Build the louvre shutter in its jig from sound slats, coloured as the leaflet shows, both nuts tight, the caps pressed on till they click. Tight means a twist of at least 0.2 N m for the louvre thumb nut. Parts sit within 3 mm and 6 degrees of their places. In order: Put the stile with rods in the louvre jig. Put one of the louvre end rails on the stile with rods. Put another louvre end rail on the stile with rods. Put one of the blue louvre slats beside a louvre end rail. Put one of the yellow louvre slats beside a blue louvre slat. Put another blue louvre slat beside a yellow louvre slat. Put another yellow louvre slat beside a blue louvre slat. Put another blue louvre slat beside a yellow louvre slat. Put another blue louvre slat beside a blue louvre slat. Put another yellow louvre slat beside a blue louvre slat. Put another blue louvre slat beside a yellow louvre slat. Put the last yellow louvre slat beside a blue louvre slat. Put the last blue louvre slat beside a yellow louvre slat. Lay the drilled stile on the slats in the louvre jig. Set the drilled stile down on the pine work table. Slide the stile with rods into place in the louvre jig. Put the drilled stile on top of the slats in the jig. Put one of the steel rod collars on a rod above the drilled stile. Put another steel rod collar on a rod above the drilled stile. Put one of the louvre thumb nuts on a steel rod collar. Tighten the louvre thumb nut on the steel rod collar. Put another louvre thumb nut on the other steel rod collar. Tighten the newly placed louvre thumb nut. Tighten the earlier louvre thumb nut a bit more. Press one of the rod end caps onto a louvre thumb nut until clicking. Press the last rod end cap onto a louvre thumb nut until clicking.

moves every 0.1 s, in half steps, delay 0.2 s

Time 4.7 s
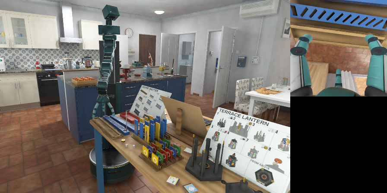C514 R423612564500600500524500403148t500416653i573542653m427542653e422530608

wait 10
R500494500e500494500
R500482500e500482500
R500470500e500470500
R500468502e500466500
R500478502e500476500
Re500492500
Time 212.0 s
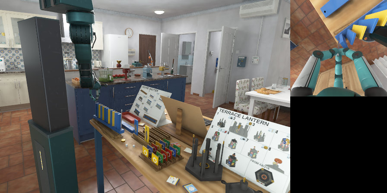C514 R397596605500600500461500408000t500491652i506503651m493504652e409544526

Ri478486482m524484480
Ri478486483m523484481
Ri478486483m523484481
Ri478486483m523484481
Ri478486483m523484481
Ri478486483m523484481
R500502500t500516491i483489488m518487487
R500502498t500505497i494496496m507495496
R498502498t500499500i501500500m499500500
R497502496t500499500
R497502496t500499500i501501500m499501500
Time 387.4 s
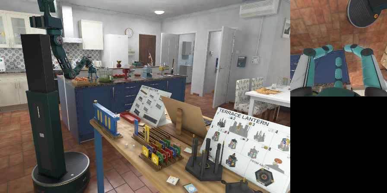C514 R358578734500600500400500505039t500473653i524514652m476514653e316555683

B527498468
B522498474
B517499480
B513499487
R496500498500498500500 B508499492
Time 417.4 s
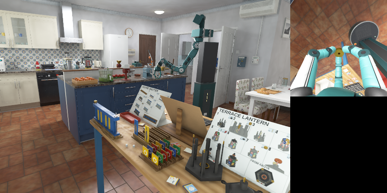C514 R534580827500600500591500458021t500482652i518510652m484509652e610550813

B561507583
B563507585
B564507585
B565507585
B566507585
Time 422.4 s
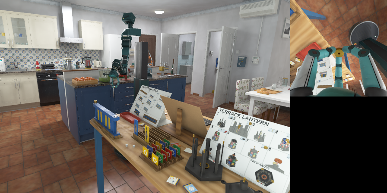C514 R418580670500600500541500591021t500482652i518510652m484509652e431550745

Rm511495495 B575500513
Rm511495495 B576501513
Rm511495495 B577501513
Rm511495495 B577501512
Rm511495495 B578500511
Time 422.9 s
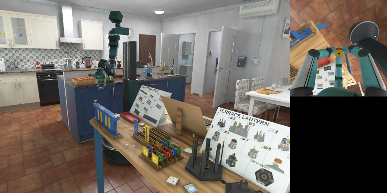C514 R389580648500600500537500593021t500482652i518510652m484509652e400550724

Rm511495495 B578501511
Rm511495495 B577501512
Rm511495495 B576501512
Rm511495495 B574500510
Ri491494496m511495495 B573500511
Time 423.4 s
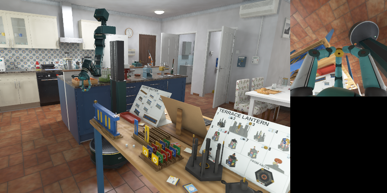C514 R361581624500600500533500594021t500482652i518510652m484509652e368550700

Ri491494496m511495495 B571501511
Ri491494496m511495495 B569501512
Ri490494495m511495495 B566501509
Rm511495495 B563500509
Rm511495495 B560500509
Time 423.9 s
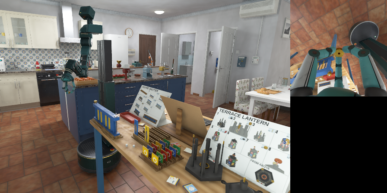C514 R336581601500600500529500596021t500482652i518510652m484509652e340550678

Ri491494496m511495495 B557500509
Ri491494496m511495495 B553501509
Ri491494496m511495495 B549500508
Ri490494495m511495495 B545500506
Rm511495495 B541500505
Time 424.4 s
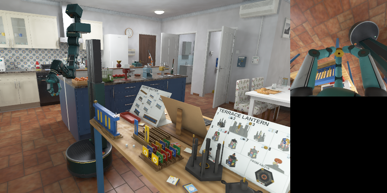C514 R317581582500600500526500597021t500482652i518510652m484509652e319550659

Rm511495495 B537500506
Ri491494496m511495495 B532500505
Ri491494496m511495495 B527500505
Ri491494496m511495495 B522500504
Ri491494495m511495495 B518500503
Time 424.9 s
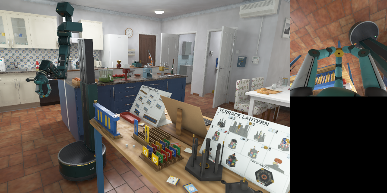C514 R305581570500600500524500597021t500482652i518510652m484509652e306550647

Ri490494495m511496495 B513500502
Rm511496495 B507500501
Rt500509496i491494496m511495495
Ri491494496m511495495
Ri491494496m511495495
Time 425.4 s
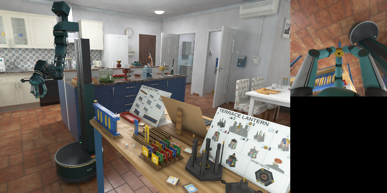C514 R301581566500600500524500597021t500482652i518510652m484509652e302550643

Ri491494495m511495495
Ri490494495m511496495
Rm511496495
Ri491494496m511495495
Ri491494496m511495495
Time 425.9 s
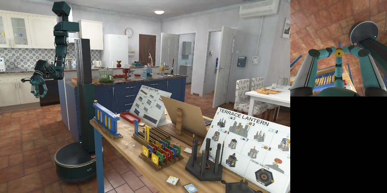C514 R302580566500600500524500597021t500482652i518510652m484509652e302550643

Ri491494496m511496495
Ri491494495m511496495
Ri490494495m511496495
Rm511496495 B502500502
Ri491494496m511496495 B505500506
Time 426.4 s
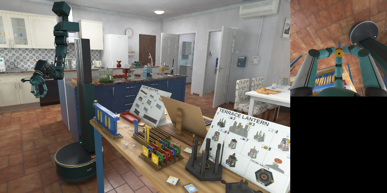C514 R302580566500600500524500597021t500482652i518510652m484509652e302550643

Ri491494496m511496495 B510500513
Ri491494496m511496495 B515500520
Ri491494495m511496495 B520500526
Ri490494495m511496495 B525501532
R500502498m511496495 B530501538
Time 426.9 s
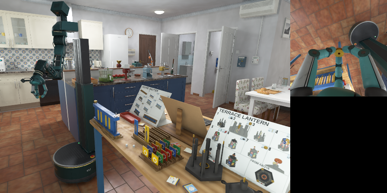C514 R304580562500600500519500598021t500482652i518510652m484509652e300550639

Ri491494496m511496495 B535501543
R500500498i491494496m511496495 B539502548
Ri491494496m511496495 B542502555
R500500498i491494496m511496495 B546503558
Ri490494495m511496495 B550503562
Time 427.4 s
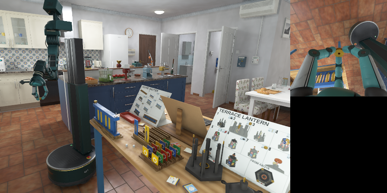C514 R314580549500600500502500600021t500482652i518510652m484509652e297550624

Rm511496495 B554503566
Rm511496495 B557504570
Ri491494496m511496495 B560504575
Ri491494496m511496495 B562505577
Ri491494496m511496495 B564505579
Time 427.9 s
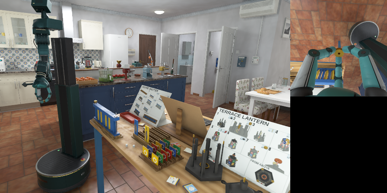C514 R331580533500600500477500597021t500482652i518510652m484509652e296550601

Ri490494495m511496495 B566505582
Rm511496495 B567505583
Rm511496495 B569506586
Rm511496495 B570506587
R504500500i491494496m511496495 B571506587
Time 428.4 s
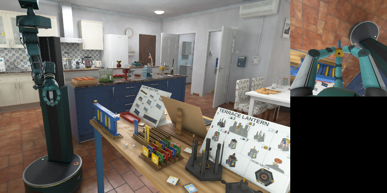C514 R357580519500600500449500586021t500482652i518510652m484509652e303550574

Ri491494496m511496495 B570506586
Ri491494496m511496495 B570506587
Ri490494495m511496495 B569506586
Rm511496495 B568506584
Rm511496495 B567506583
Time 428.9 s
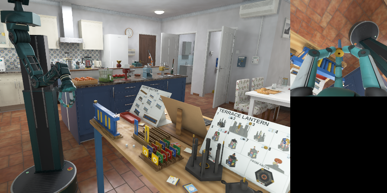C514 R388580514500600500424500565021t500482652i518510652m484509652e319550549

Rm511496495 B566506581
Ri491494496m511496495 B564506578
Ri491494496m511496495 B561505575
R500500502i491494496m511496495 B559505571
Rm511496495 B556505568
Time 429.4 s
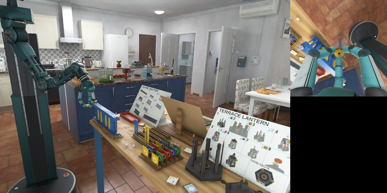C514 R417580518500600500408500540021t500482652i518510652m484509652e341550531

Ri490494495m511496495 B553504564
Rm511496495 B549504558
R500500500m511496495 B545503553
Rm511496495 B541503548
Rm511496495 B538503542
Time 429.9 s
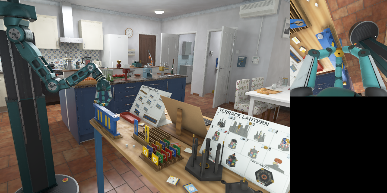C514 R438581528500600500401500516021t500482652i518510652m484509652e361550522

Rm511496495 B533502537
Rm511496495 B528502529
R498498500m511496495 B524501524
Rm511496495 B519501518
R498498498m511496495 B514501512
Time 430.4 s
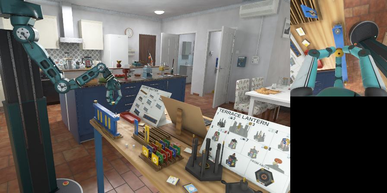C514 R450581537500600500400500501021t500482652i518510652m484509652e375550519

Rm511496495 B509501508
Rm511496495 B505501504
Rm511496495
Rm511496495
Rm511496495
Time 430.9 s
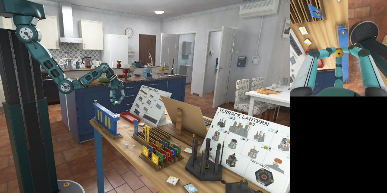C514 R453581537500600500400500499021t500482652i518510652m484509652e378550518

Rm511496495
R500500500m511496495
Rm511496495
Rm511496495
Rm511496495
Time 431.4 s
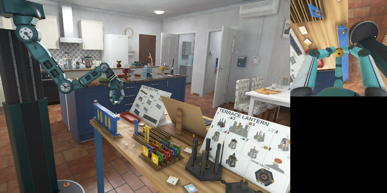C514 R453580538500600500400500499021t500482652i518510652m484509652e378550518

Rm511496495
Rm511496495
R500502496m511496495 B500500500
R501506488m511496495
R503514476500502500500m511496495
R507524461500504498500m511496495
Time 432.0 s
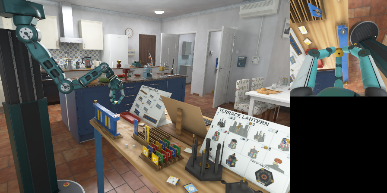C514 R453581537500600500400500498021t500482652i518510652m484509652e378551518

R508530453m511496495
R505526460502502498500m511496495
R503516474m511496495
R501506488m511496495
Rm511496495
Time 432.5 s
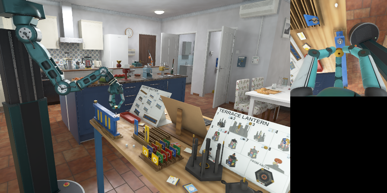C514 R454587528501600501400501501021t500482652i518510652m484509652e376552513

Rm511496495
Rm511496495
R500504500m511496495
R500514498m511496495
R498524500m511496495
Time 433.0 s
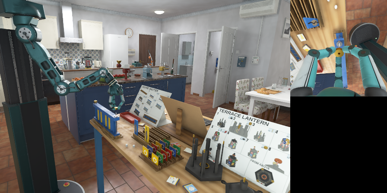C514 R454587527501600501400501501021t500482652i518510652m484509652e375552513

R500528500m511496495
R500528500m511496495
R500520500m511496495
R500512500m511496495
R500506500m511496495
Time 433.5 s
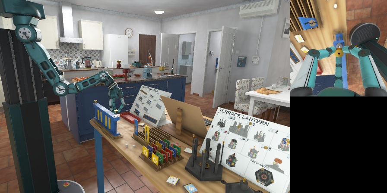C514 R454594527501600501400501501021t500482652i518510652m484509652e374553513

Rm511496495
Rm511496495
Rm511496495
R500500500m511496495
R500506500m511496495
R500512500m511496495
R498516500m511496495
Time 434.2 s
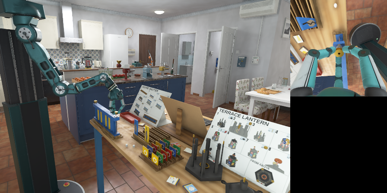C514 R454595527501600501400501501021t500482652i518510652m484509652e373553513

R498514500m511496495
R498508500500500502500m511496495
Rm511496495
Rm511496495
Rm511496495
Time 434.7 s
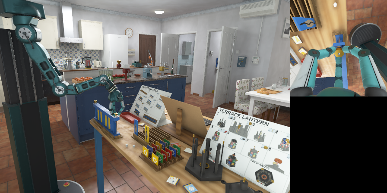C514 R454598527501600501400501501021t500482652i518510652m484509652e373553513

Rm511496495
Rm511496495
R498502500498512500500t500511495i488493494m514495493
R496502500498548502500t500514493i484491492m517493491
R498502500500582502500m517493491
R500502502500596500500m517493491
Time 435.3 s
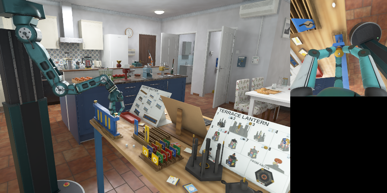C514 R454598527500600500401500515021t500483652i518510652m484509652e374553514

R500500502500598500500m517493491
R500500502500600500500m517493491
R500500502500600500500m517493491
R498500504498600502500m517493491
R498500504498600502500t500509496i490494495m512495495
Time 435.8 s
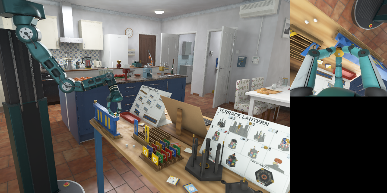C514 R454598527501600501448499585020t500483652i517510651m484509652e383548520

R500500502500598502500t500502499i498499499m503499499
R500500500500576502500t500499500i501500500m499500500
R500500502500504502500t500499500i501501500m499501500
R500500502500434500500t500498500i501501500m499501500
R498500500500402500500t500498500i502501500m498501500
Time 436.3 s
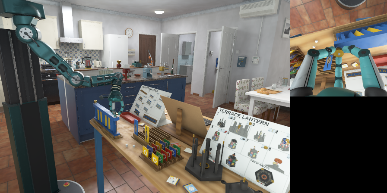C514 R454598527500600500507500600024t500481652i519511652m483510652e393540523

R498498500500398500500
R500498500500400498500i500500499
R500500498500400498500t500504500i498499501m503498501
R500502498500400498500t500505500m504498500
R500500500500400500500t500500499i497499501m504498500
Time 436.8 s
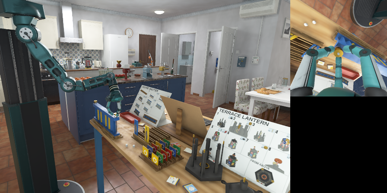C514 R454598527499600500426499567027t500479653i520511652m481511652e379550518

R498500500500400500500t500499500i496497500m501500500
R498500498500412498500t500503499i497499499m503499499
R500500498502450498500t500510497i491495495m509495495
R500500498502494500500t500515494i485491491m516491491
R500500500500546500500t500513494i486492492
